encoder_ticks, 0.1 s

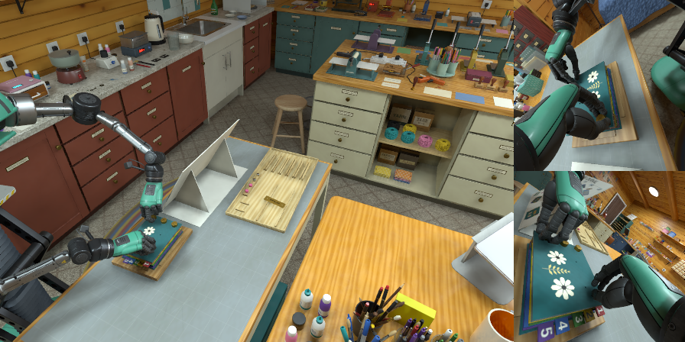R joints 28 14 -49 84 23 -31 5, 518 77 81, 32 28 -90, 66 62 43, 2, tips 15 39 124, 23 56 126, 6 56 126, -10 40 66, -21 39 60. L joints 63 56 -84 78 117 -57 -81, 464 235 77, 1 1 -100, -7 100 1, 8, tips 22 -36 124, 24 -56 125, 6 -61 125, -10 -43 56, -22 -42 51. Torso joints 352. Base. Camera 988 -568 977, -12 78 -61, 99 16 1
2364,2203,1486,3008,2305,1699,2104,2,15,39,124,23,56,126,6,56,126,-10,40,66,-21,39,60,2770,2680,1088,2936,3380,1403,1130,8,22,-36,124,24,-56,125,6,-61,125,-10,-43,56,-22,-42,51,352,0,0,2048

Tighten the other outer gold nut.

2366,2202,1483,2996,2309,1702,2101,16,14,25,127,23,55,125,6,55,126,-10,41,66,-21,39,60,2764,2700,1083,2966,3359,1463,1211,0,20,-37,123,24,-57,125,6,-60,125,-10,-43,56,-21,-41,51,352,0,0,2048
